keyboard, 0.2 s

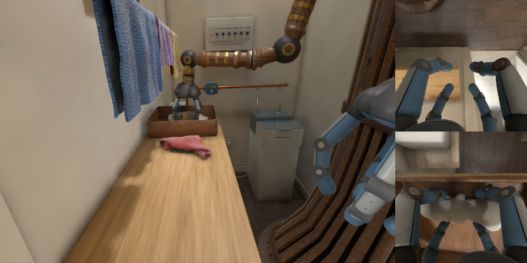R -69 300 998, -11 99 8, 68 13 -72, 92, tips 0 -55 179, 55 0 179, 0 56 179, -54 0 179. L 220 198 221, -31 95 0, 66 22 -72, 59, tips 0 40 179, 40 0 179, 0 -39 179, -39 0 179. Base. Camera 1202, -1 36 93, 100 3 0

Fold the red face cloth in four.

R> d1 r10 s1 j1
